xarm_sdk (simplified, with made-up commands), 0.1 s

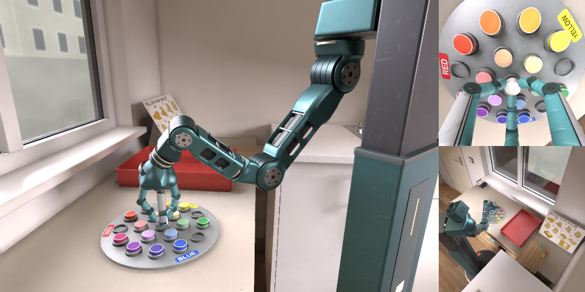R 223 489 861, 0 0 -100, -73 -68 0, 24, tips 0 -20 152, 19 11 152, -18 10 152. Base. Camera -394 735 1239, 79 -55 -27, -58 -82 -1
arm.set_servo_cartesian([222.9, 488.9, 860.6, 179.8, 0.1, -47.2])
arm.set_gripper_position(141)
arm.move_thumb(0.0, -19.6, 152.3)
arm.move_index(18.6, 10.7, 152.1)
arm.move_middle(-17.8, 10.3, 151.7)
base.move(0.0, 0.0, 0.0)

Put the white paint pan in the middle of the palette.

arm.set_servo_cartesian([223.8, 488.8, 851.6, 180.2, -0.1, -47.2])
arm.set_gripper_position(55)
arm.move_thumb(0.0, -9.5, 148.0)
arm.move_index(5.3, 2.8, 145.2)
arm.move_middle(-5.9, 3.3, 145.7)
base.move(0.1, 0.0, 0.0)
